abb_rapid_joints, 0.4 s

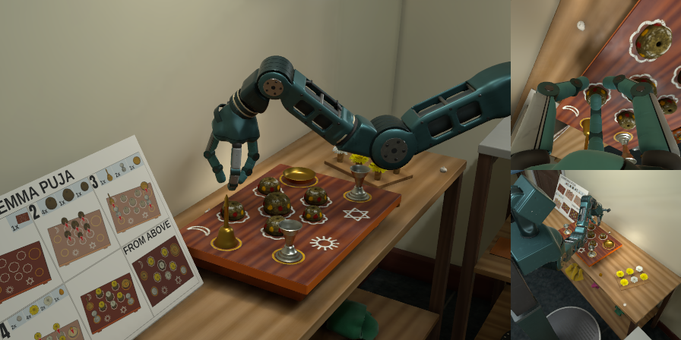R joints -36 55 73 -20 -87 -158, 593 322 125, 7 1 -100, -99 -13 -7, 25, tips 0 -21 153, 18 10 153, -18 10 153. Torso joints 511. Base. Camera -166 1531 763, 46 -79 -40, -86 -51 3
MoveAbsJ [-36.2,54.9,72.8,-19.8,-87.4,-157.8], vmax, fine, tool0;
g_MoveTo 24.7;
Set_thumb [0.0,-20.7,152.7];
Set_index [18.0,10.4,152.7];
Set_middle [-17.7,10.2,152.7];
Set_torso [510.6];
Set_base [0.0,0.0,0.0];

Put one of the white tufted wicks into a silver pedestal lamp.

MoveAbsJ [-30.0,58.2,53.6,-21.7,-71.5,-151.2], vmax, fine, tool0;
g_MoveTo 24.5;
Set_thumb [0.0,-20.8,152.7];
Set_index [17.7,10.3,152.7];
Set_middle [-17.8,10.4,152.7];
